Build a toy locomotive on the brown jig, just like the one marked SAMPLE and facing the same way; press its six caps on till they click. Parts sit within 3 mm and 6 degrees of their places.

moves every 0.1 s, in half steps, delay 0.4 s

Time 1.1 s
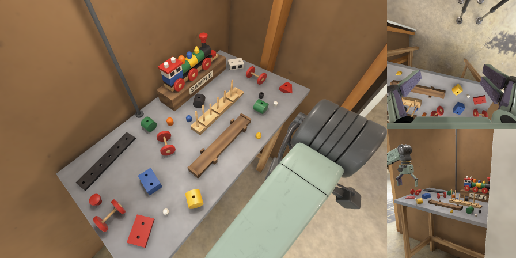C553 R536615281500600500451500413120e482589218

hold
R500494500
R500480500e500482500
R500464500e500464500
R500452500e500454500
R500450500e502454501
R500452500e502454501
R500464500e498460499
R500480500e496472498
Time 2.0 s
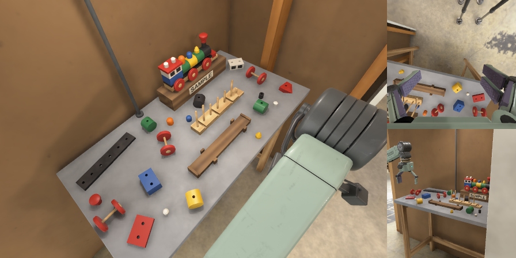C553 R536608281500600500451500413120e482583219

hold
hold
hold
hold
hold
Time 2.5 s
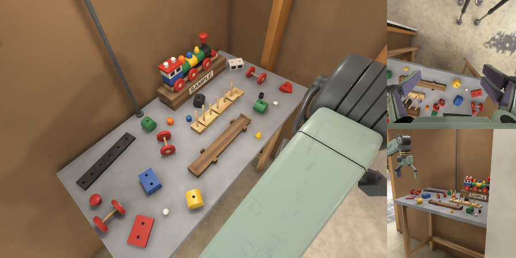C553 R537600281500600500451500413120e482575218

B502498498
B507493495
B515485490
B521478485
B527472480
B532468477
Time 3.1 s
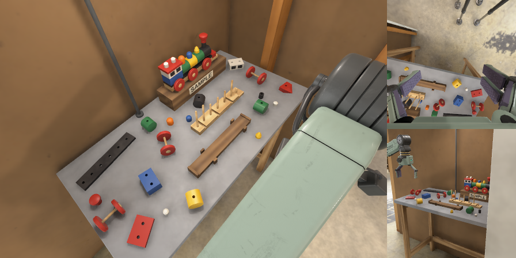C553 R537600282500600500451500413120e482575219

B535464474
B538460471
B540458470
B540458470
B540459471
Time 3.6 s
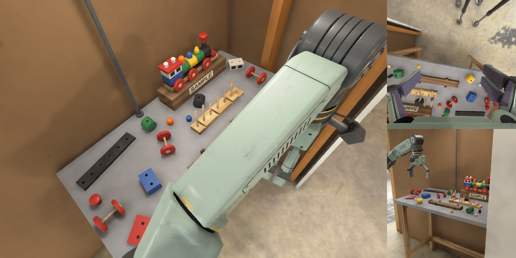C553 R540600305500600500445500416120e481575242

B538460472
B534464475
B530468477
B526473480
B520480485
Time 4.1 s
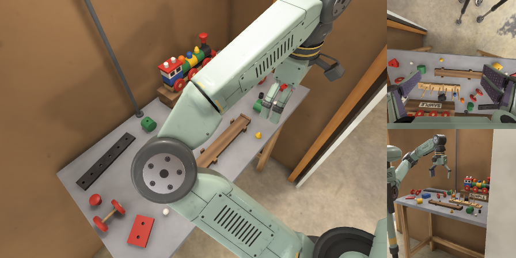C553 R548600342500600500436500423120e483575285

B513487491
B507494496
hold
hold
hold
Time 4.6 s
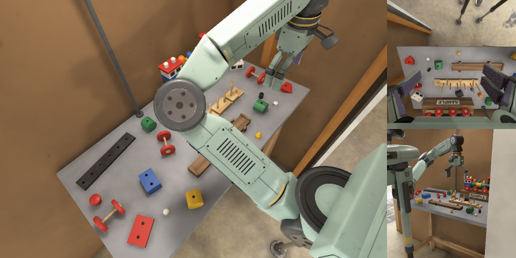C553 R556601365500600500431500428120e488575316

hold
hold
hold
R494504504500494500460
R487510509500486500460
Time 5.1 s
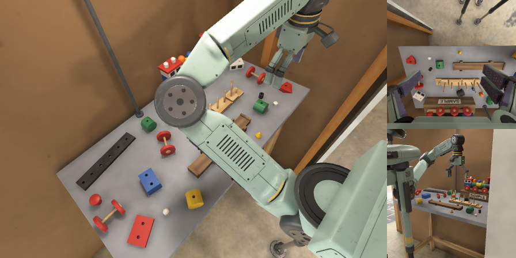C553 R557600366500600500431500428120e488575319

R474520516500474500460
R463528522500460500460
R447536530500446500466
R435544537500436500500
R429550541500428500500
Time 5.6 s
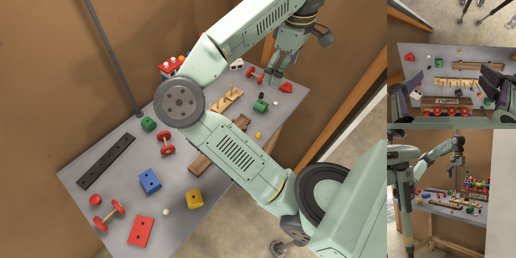C553 R555602367500600500436500423110e487575318

R429550541502426501500e480516481
R428550543502426501500e479530492
R427554544502424501500e483526494
R428552543500426500500
R433548541502430501500
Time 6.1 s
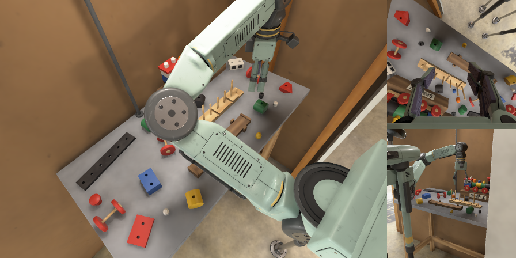C553 R539613376500600499486499401072e483576311

R438544536501436503500
R449536531501448503500e493518505
R462526524502460501500e488532510
R475518514502474501500e490526506
R488510507502486501500
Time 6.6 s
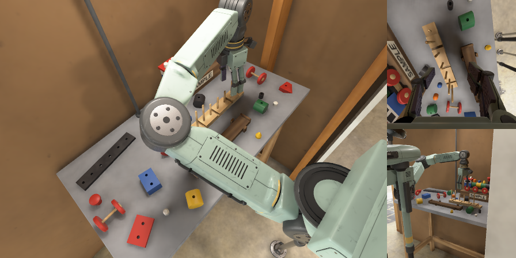C553 R521627388500600500551499414072e479581310

hold
R500500500500500500500
hold
hold
hold
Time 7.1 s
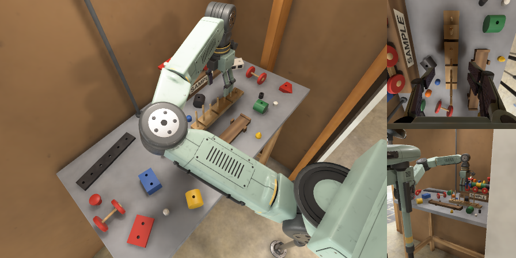C553 R513632392500600500573500431072e477586311

hold
R500512500
R500530500
R498556499
R498572499
R498574499
R498568499
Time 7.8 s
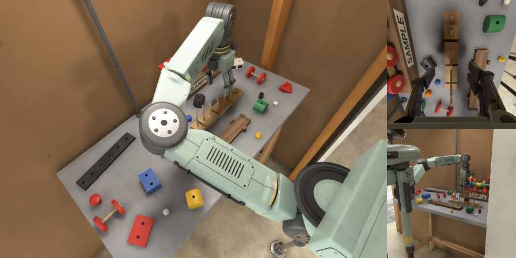C553 R513633392500600500572500431072e477587311

R500562500
R500558500
R500550500
R500542500500500500466
R500526500
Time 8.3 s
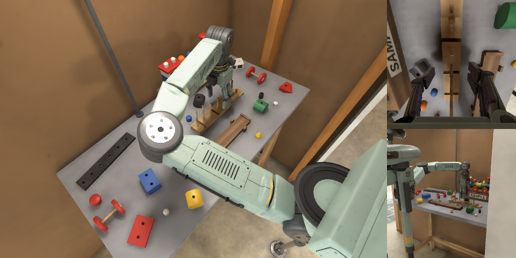C553 R513650392500600500572500431072e474594311

R500512500
hold
hold
R500500500
hold
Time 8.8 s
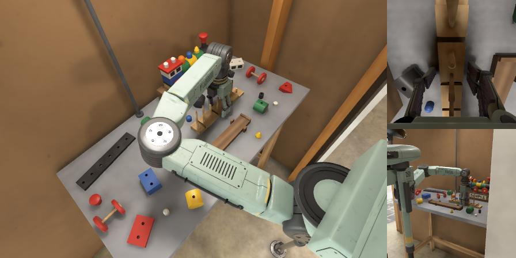C553 R513662392500600500572500431066e473600312

hold
hold
hold
R499486497
R497472492
